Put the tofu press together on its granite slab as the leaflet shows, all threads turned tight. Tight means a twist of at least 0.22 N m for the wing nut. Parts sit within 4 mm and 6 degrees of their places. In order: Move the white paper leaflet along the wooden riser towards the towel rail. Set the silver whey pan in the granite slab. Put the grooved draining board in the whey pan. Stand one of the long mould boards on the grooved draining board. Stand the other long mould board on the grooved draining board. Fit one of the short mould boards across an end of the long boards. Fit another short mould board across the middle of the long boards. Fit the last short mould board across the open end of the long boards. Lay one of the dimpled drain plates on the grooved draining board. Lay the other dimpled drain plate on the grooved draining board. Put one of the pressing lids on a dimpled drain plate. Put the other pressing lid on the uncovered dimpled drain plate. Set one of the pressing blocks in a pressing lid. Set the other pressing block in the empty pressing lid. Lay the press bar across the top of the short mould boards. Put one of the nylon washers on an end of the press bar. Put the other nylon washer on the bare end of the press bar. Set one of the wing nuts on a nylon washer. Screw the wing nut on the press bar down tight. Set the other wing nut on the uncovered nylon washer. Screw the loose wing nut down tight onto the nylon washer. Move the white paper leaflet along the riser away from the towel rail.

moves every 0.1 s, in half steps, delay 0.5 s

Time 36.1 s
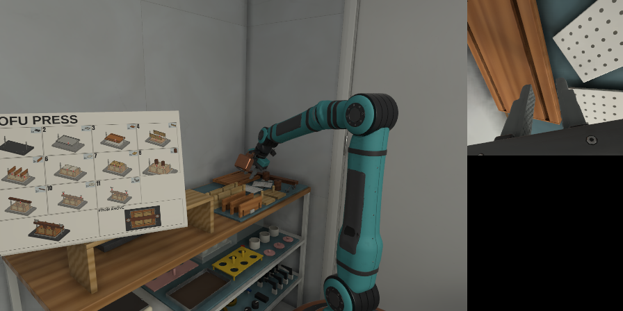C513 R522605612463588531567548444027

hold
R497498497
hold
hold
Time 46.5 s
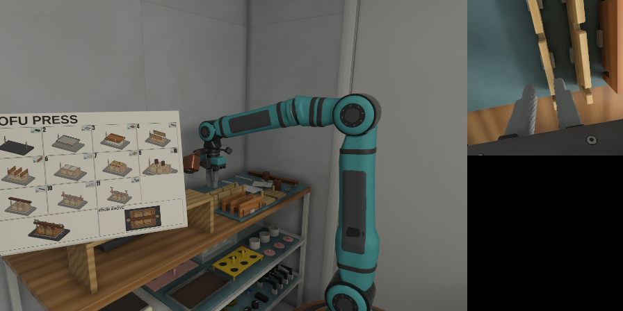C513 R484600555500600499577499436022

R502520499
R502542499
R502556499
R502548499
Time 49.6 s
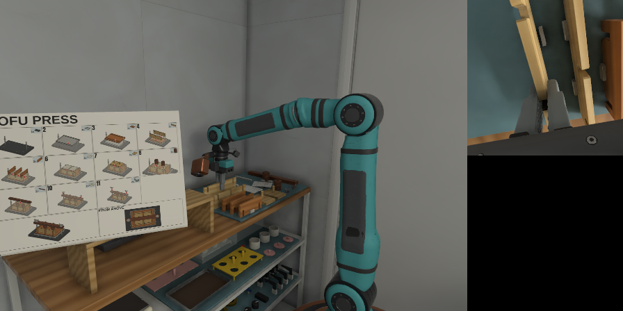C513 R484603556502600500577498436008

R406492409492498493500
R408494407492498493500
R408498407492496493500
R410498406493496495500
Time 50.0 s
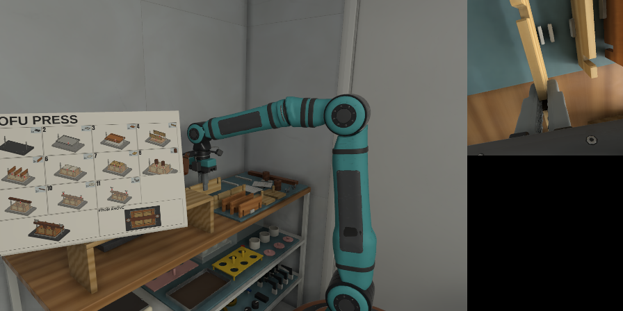C513 R467601542506600496578493437008

R410500405493496495500
R412500406495498494500
R411500407494498492500
R410498408494498492500
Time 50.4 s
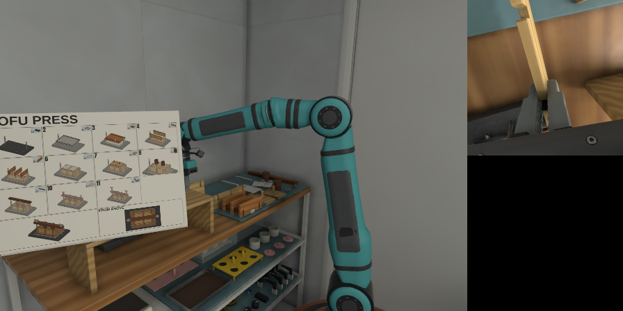C513 R451600526510599493578487439008

R411500409
R420500417
R445500444
R474498472498500501500
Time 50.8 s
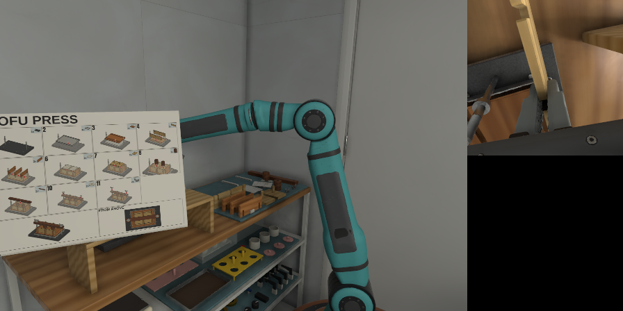C513 R436600510515598490579482441008

hold
hold
hold
hold
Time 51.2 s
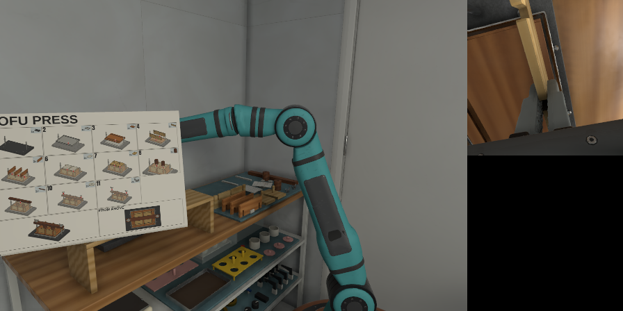C513 R421601496518598488579479442008

R503504500
R503512500
R503516500
R503514500
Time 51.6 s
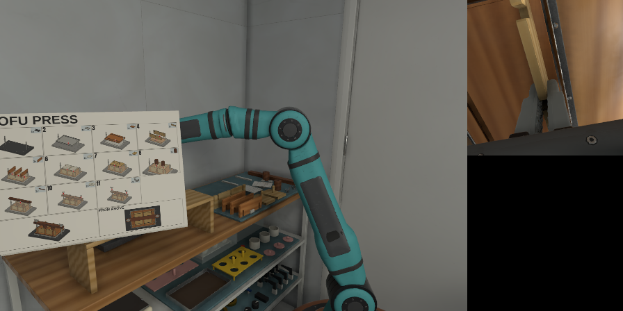C513 R418601493518598487579478442008

R502508499501500502500
R502506499
hold
R503502500
R501502502501500502500
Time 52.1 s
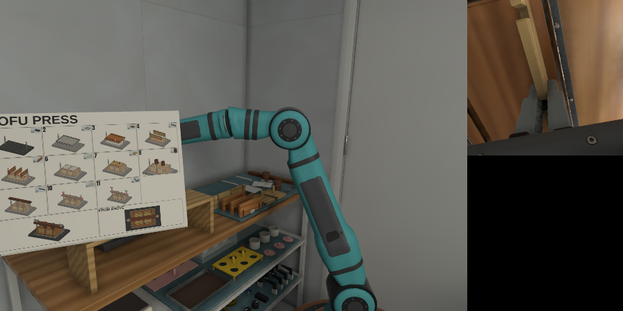C513 R419603494518598487579478442008

R501502502502500503500
R503504500508500511500
R504504499513500518500
R508504497516500521500
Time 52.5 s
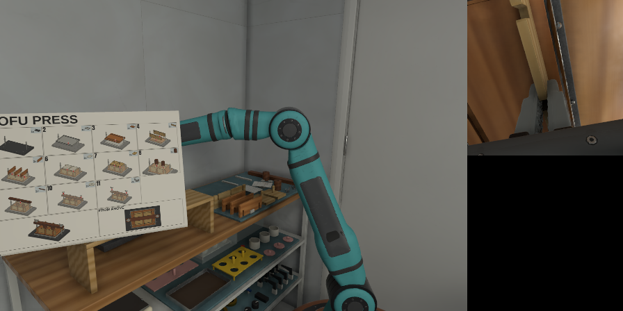C513 R418604493517598488579479442008

R503500500516500521500
R480498517511500514500
R452500536507500510500
R426500555505500506500
R408502568507500510500
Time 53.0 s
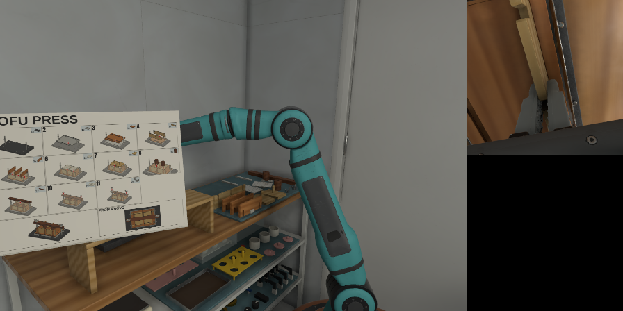C513 R418605494513599492579485441008

R402502572508500514500
R405508573
R438506554
R503502500500500500500 B500500500
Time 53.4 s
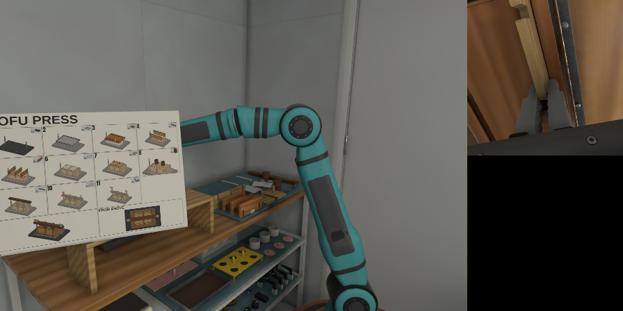C513 R416605495506600497580493441012

hold
hold
hold
hold
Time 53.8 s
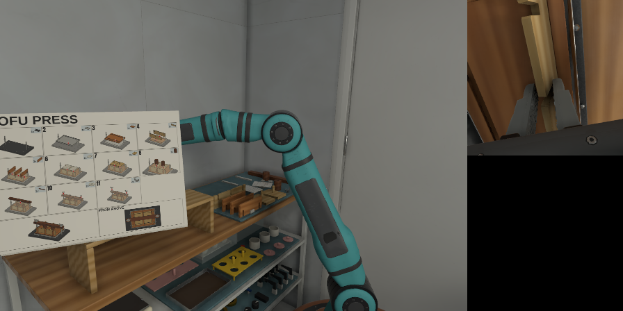C513 R405602502506600496580493440027

R496498508
R498498504
hold
R500498503
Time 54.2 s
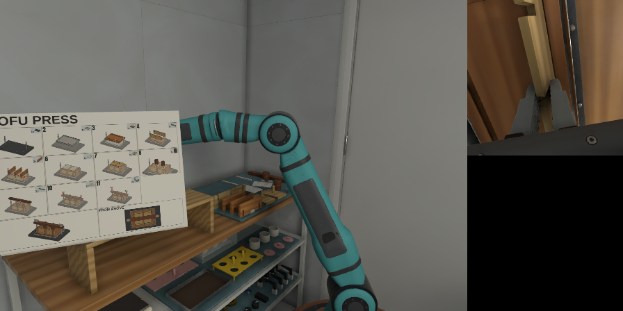C513 R407604501510599494579488440014

R500498503
R500498503
R500496503
R500496503
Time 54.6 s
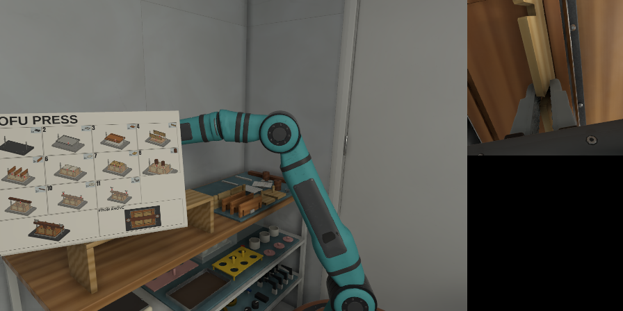C513 R407604501509599494579489439013

hold
R500496503
R498496504503500508500
R500496503502504509500
